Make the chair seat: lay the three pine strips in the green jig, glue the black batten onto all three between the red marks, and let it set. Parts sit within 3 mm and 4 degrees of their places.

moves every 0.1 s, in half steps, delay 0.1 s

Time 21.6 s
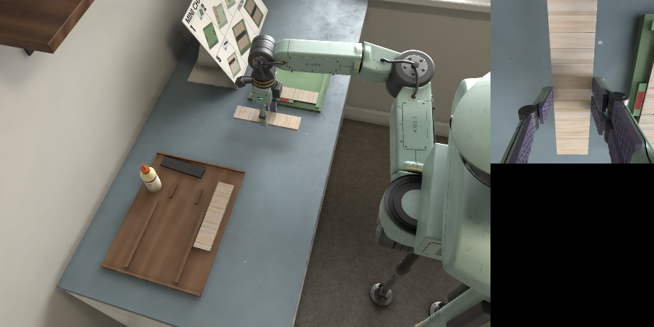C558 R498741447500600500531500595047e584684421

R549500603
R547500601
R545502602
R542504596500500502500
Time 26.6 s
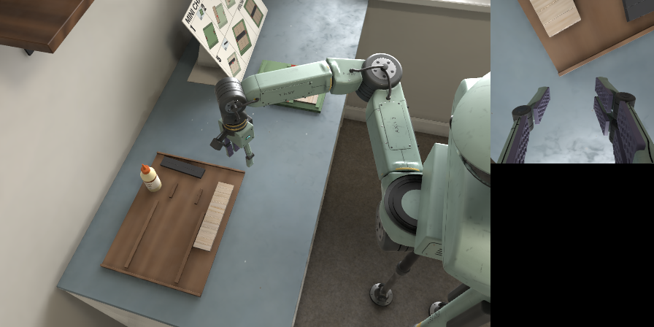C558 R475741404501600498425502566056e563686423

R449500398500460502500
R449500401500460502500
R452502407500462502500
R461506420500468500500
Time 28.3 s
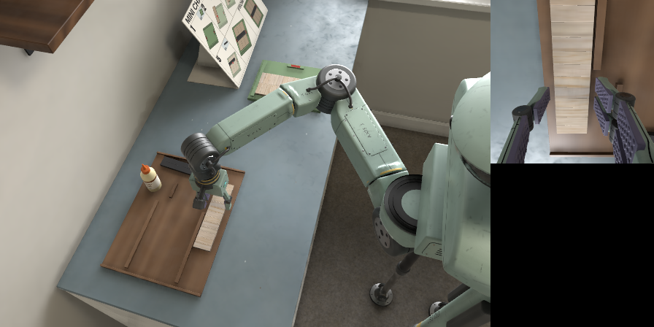C558 R459748375500600500405500530056e539688418

R500514500
hold
hold
R500500500500500500487
hold
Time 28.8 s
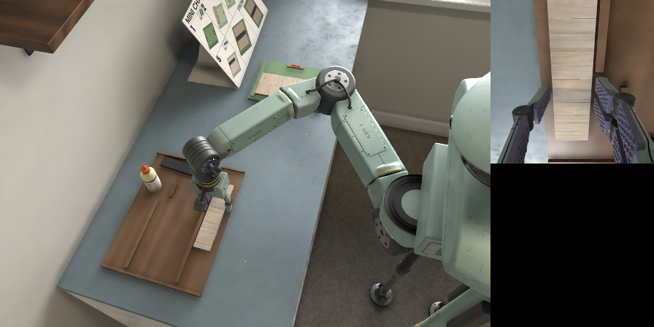C558 R459750375500600500405500530056e539689418

hold
hold
hold
hold
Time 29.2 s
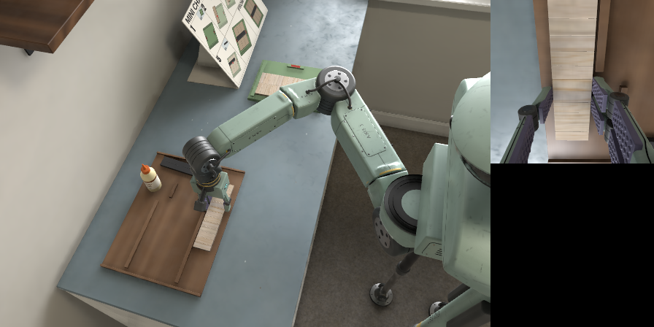C558 R459750375500600500405500530047e539689418

R500500500500500500495
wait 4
R500492500
R500484500
R503470504500502500500
R506462509500504500500e508490501
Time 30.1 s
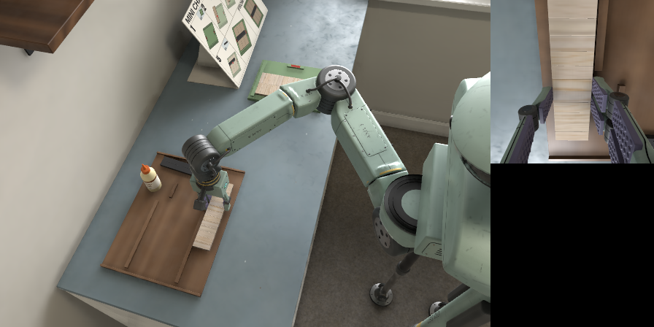C558 R460748375500600500405500531047e539688418

R513460526500510500500
R524468544500516498500
R537480568500524500500
R546492585500532500500
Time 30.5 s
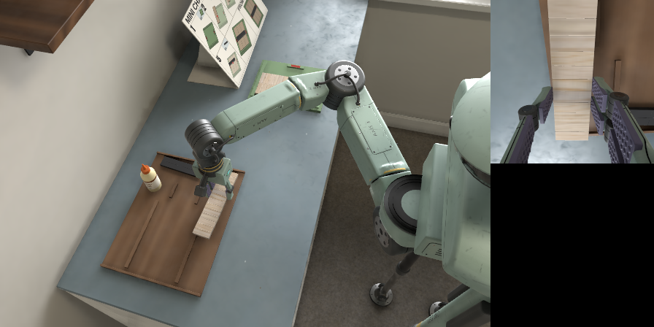C558 R463741382500600500408500539047e544686419

R552500596500536500500
R554502598500536498500
R554502596500536498500
R552500596500534500500
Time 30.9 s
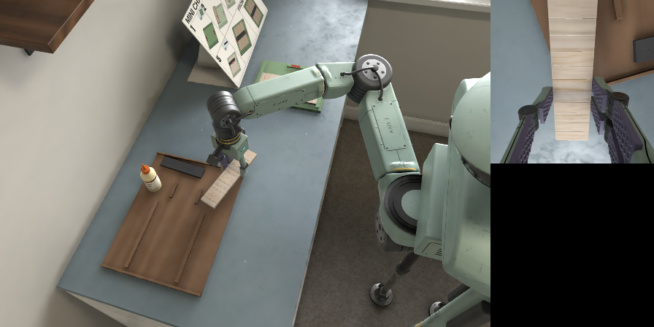C558 R476740404500600499423500564047e564686423

R552500596502534500500
R553500598502536500500
R554500598502536500500
R554500598500536500500
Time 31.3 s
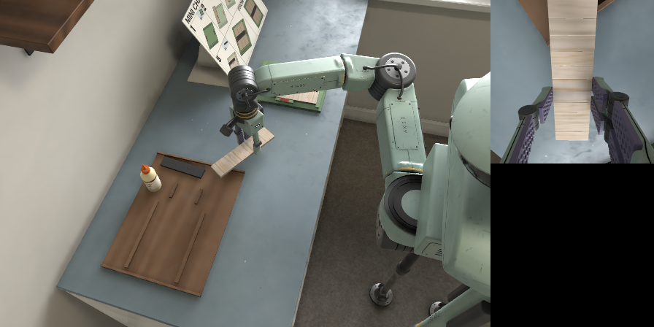C558 R487740424500600500441500581047e577686423

R552502596500536500500
R553502598500536500500
R555500600502536500500
R554500598502536498500
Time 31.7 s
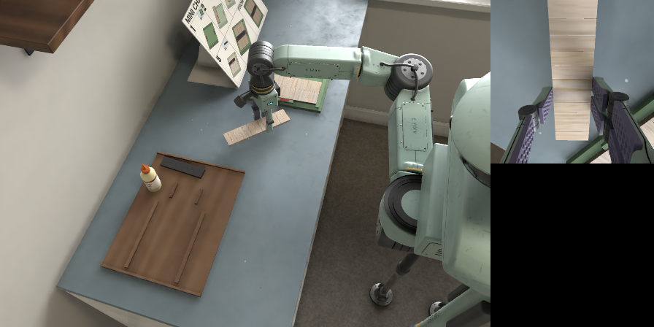C558 R497741442500600499461501592047e584687422

R552500596502536498500
R553500598502536500500
R554500598502536502500
R554500596502536500500
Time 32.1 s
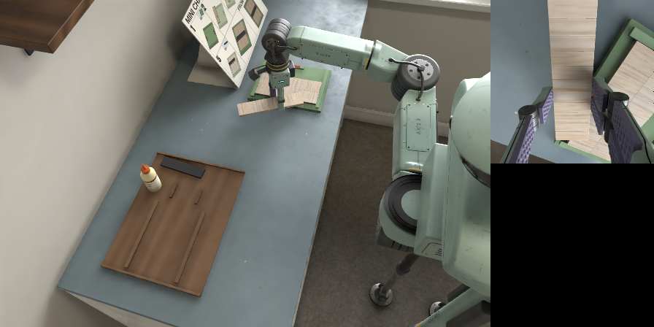C558 R508741462500600499486501599047e588687421

R552500596502534500500
R550500597502534500500
R552502596502536500500
R549504589504534497500
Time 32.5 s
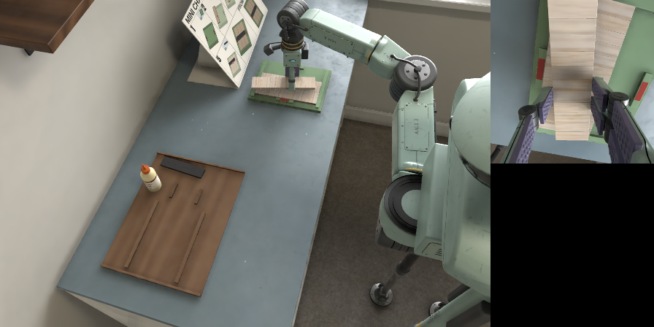C558 R520741482500600499512501599047e587688422

R537508570508526497500
R528512554511518494500
R516512530511510492500
R507510515509504492500
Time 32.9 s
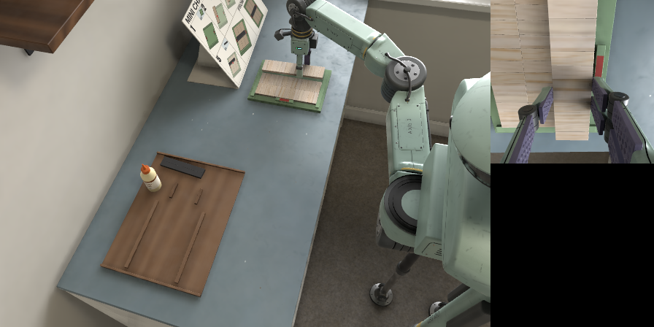C558 R528743496503600503529496596047e582689423

R501506504
R500502500
hold
hold
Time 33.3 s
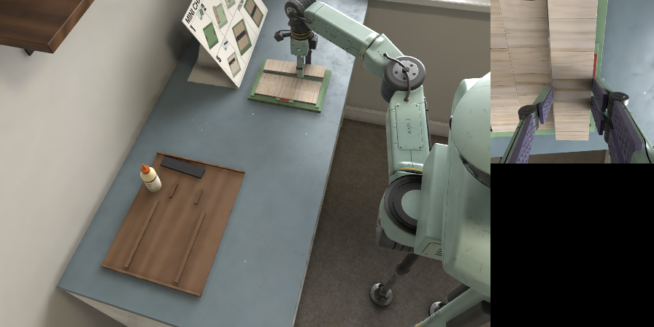C558 R528744497506600506530492595047e582689423

R500510500
R500520498
R495518497
R491508496
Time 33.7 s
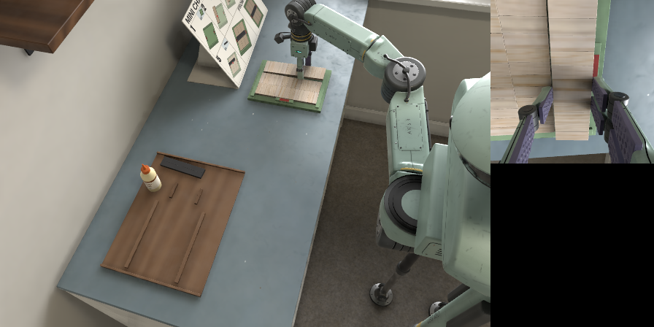C558 R528746496506600506530492595047e582690423

R493500497498500502500
R498500500496500503500
R500502500495500505500
R500502500495500505500
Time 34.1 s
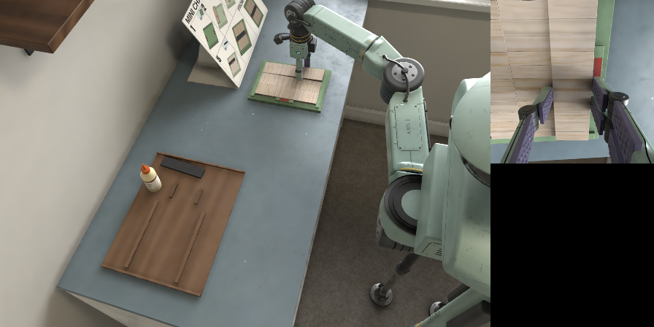C558 R528747496505600504530494595047e581691423

R500502500495500505500
R500502500494500503500
R500502500494500503500
R500502500494500503500
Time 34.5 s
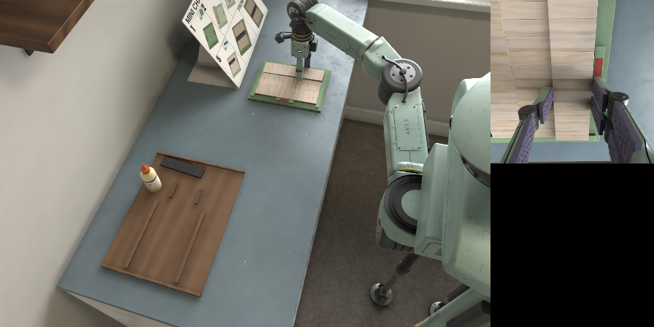C558 R528747496502600501530499595047e581692424

R500502500495500505500
R500502500495500505500
hold
R500500500
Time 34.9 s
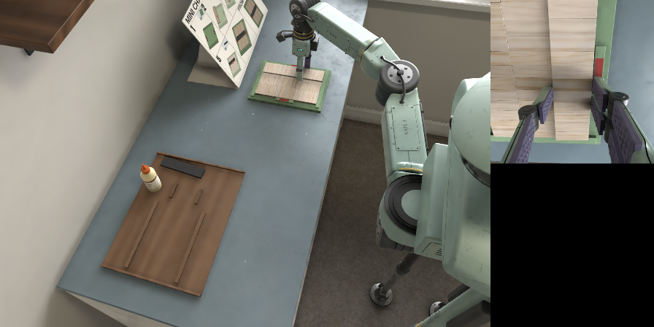C558 R528748497499600497530503595047e579693424

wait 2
R500500500498500500510
R500500500498500500506
R500500500500500500500
hold
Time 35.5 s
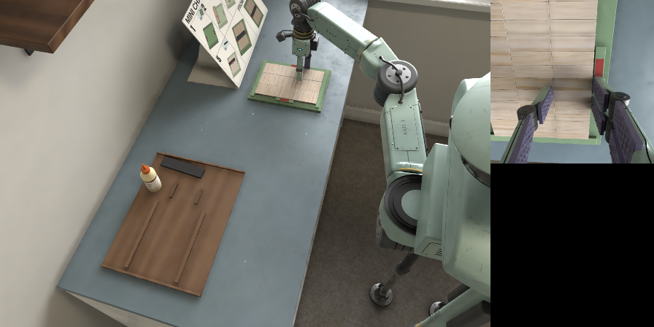C558 R528748496499600496530504595053e578694424

hold
R500500500
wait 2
R500492500
R497482496
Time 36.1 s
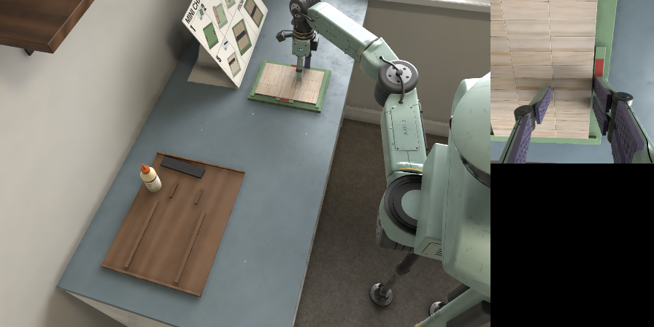C558 R528747497499600496530504595053e579693424

R485474484503502504500
R472474469505506507508
R457478445510510512500
R442484427513512516500
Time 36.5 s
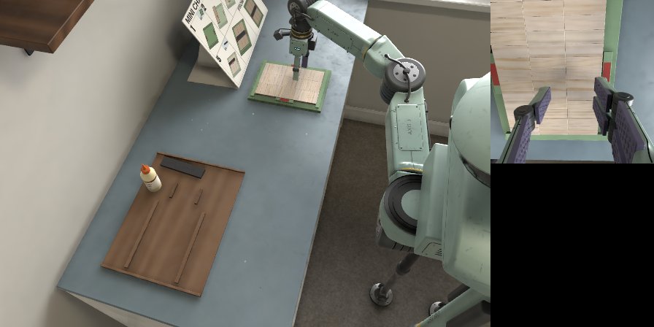C558 R524743492496600499533502594056e582691423

R436490414515514518500
R432494407516516519500
R435496402516516521500e556502484
R437496402516516521500
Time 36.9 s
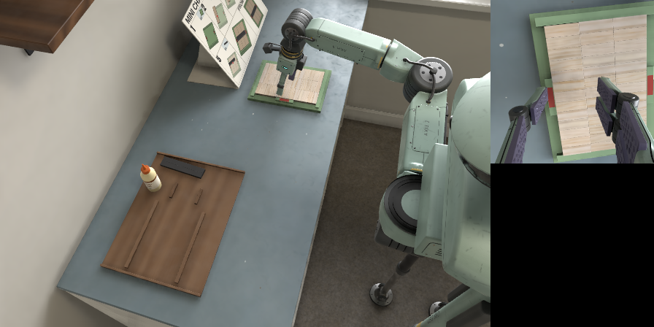C558 R510741474484598513543495590061e595689420

R439496401516516521500
R439494399514516522500
R441494401514516522500
R442494403516516521500
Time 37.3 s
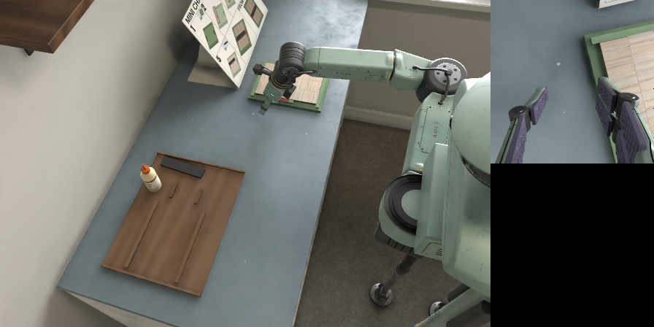C558 R498740454472592527554492584061e602687417

R440496403516516519500
R437496402516516519500e459488511
R433496402516516519500
R432494407516514519500
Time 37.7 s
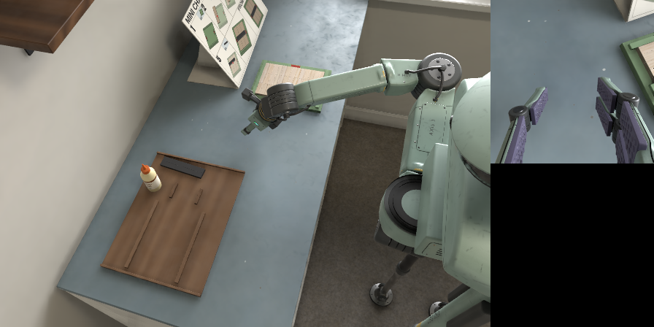C558 R485739433464583542565490576061e598683418

R429496409516514519500
R427496414516516519500
R422496417516516519500
R418498419516514519500
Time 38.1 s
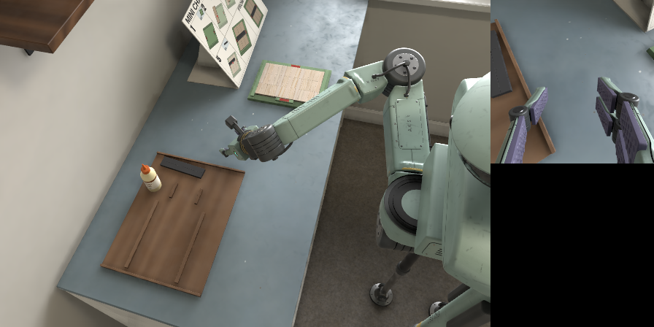C558 R470738415459572556574491567061e578681421

R415498422515514518500
R411498427513514518500
R408498429513514516500
R407500436513512516500
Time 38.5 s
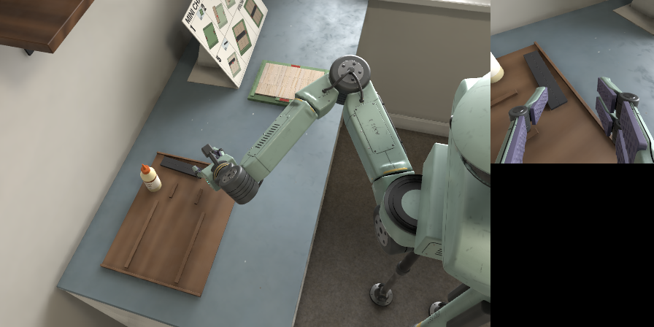C558 R451737399457560567581494558061e547682419

R401500439515512516500
R402502445513512514500e379510429
R405502450513510514500e396490421
R415500459510508512500e418490428
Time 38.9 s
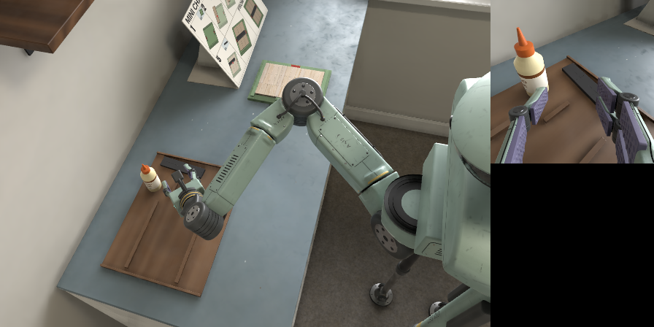C558 R431737387458549576587497550061e519685407

R438498471508506509500e441504446
R460500483503504506500e466508468
R480502493
R494500499
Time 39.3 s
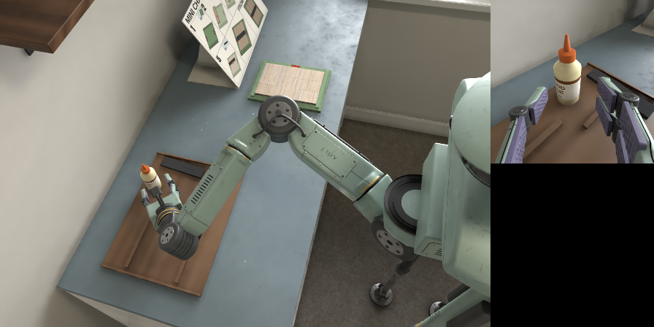C558 R419737382459542581589500545061e505685395

hold
hold
hold
hold
R495502507
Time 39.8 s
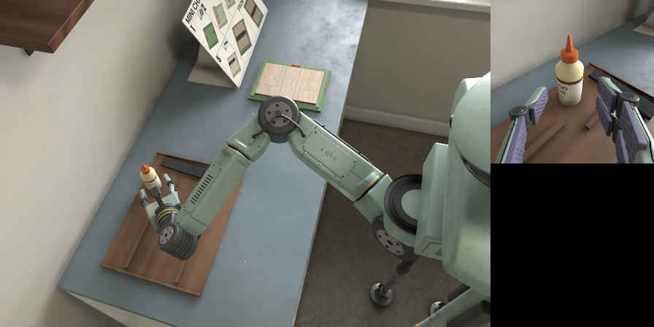C558 R419737382458543580589500546061e505685394

R488508514
R480514526
R476520535
R477522541
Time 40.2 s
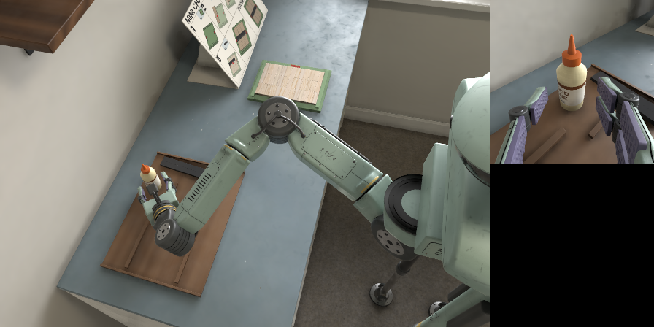C558 R416739386458543580589500546061e505686395

R479522540
R483518532
R488512523
R494506509
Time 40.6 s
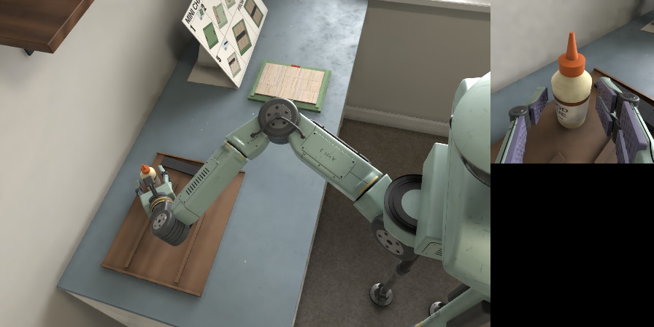C558 R412743393459543580589500546061e505688396

hold
R500500500
R500500500500500500477
hold
hold
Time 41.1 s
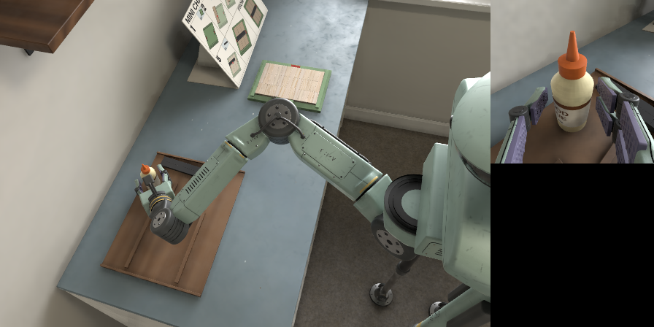C558 R411744394458543580589500546058e505689396

hold
hold
hold
hold
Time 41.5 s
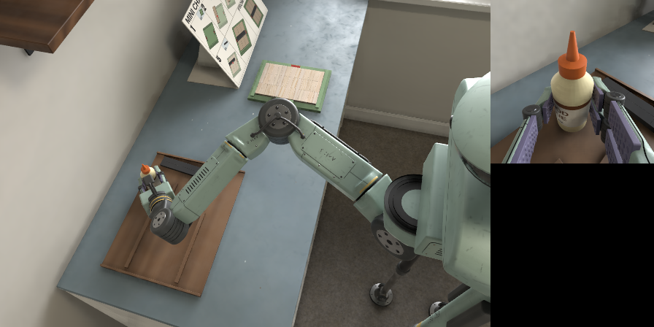C558 R411744394458543580589500546041e505689396

R500500500500500500496
hold
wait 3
R500492500
R500482502
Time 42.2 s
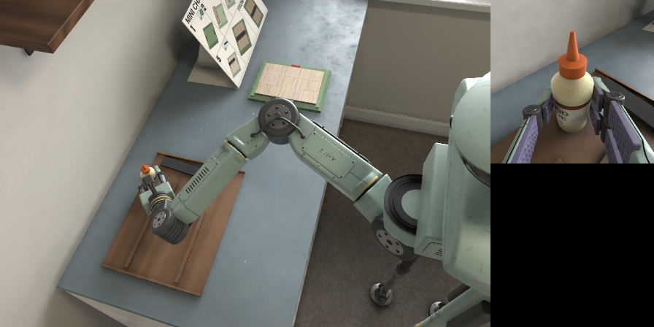C558 R411744394458543580589500546041e505689396

R505468507498500502500
R515462516493502505500
R530464531482506511500
R545474549473510517500
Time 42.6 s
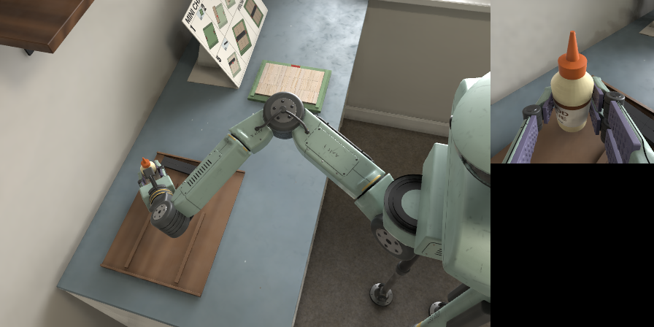C558 R413738396458545579589504545041e508686398

R561486568464514523500
R571496578458516526500
R576500584454516529500
R576500584454516529500e636528567
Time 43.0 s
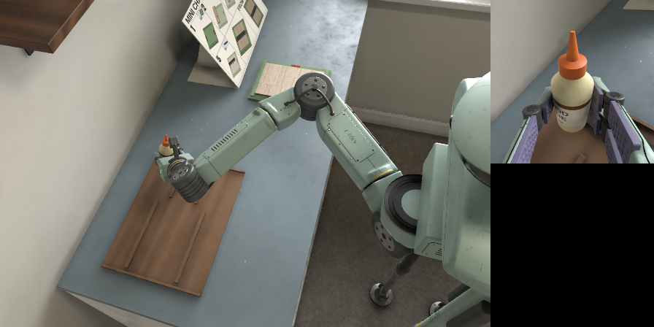C558 R427735410456557569590530532041e526686412

R576500582454518529500e631534551
R576498582454518529500e633546541
R576498584454518529500e636554530
R574498582454516529500e631556517
